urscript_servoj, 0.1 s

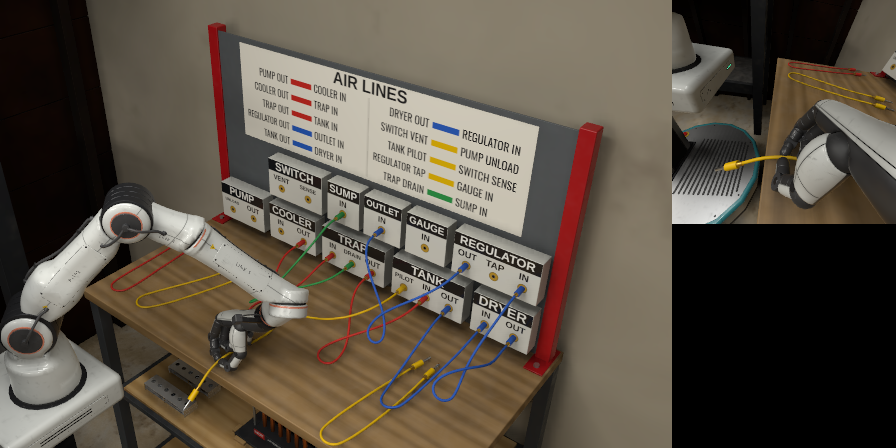R joints 44 37 98 -126 -101 92, 384 -223 -2, -40 12 -91, 29 96 0, 0, tips 25 54 154, 27 76 157, 9 61 95, -14 58 84, -30 58 77. Torso joints 439. Base. Camera -499 -1284 1251, 67 53 -53, 62 -78 0
servoj([0.7608, 0.6416, 1.7140, -2.1990, -1.7601, 1.6104])
rq_move(255)
set_thumb([0.025, 0.054, 0.154])
set_index([0.027, 0.076, 0.157])
set_middle([0.009, 0.061, 0.095])
set_ring([-0.014, 0.058, 0.084])
set_little([-0.030, 0.058, 0.077])
set_torso([0.439])
set_base([0.000, 0.000, 0.0000])

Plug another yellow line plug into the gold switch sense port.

rq_move(254)
set_thumb([0.026, 0.063, 0.150])
set_index([0.029, 0.066, 0.152])
set_middle([0.009, 0.061, 0.091])
set_ring([-0.015, 0.059, 0.080])
set_little([-0.030, 0.059, 0.074])
